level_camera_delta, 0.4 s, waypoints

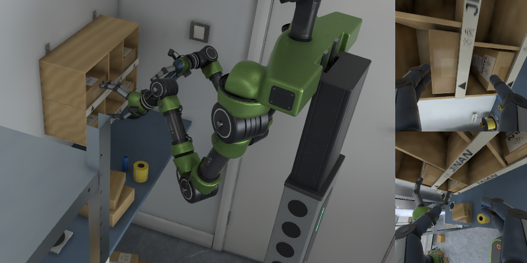R -53 970 1675, -78 51 -37, 15 73 67, 73, tips 0 -46 145, 12 44 146, -12 45 147. L -215 981 1532, -94 18 30, 18 98 -4, 111, tips 0 64 146, 12 -64 147, -12 -64 147. Base. Camera 1320, 6 57 82, 99 -11 0

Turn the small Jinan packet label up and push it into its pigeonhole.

R479585425503477493501t500500500i500500500m500500500 L523536459517480482515t500510500i500490499m500490500 B500500500
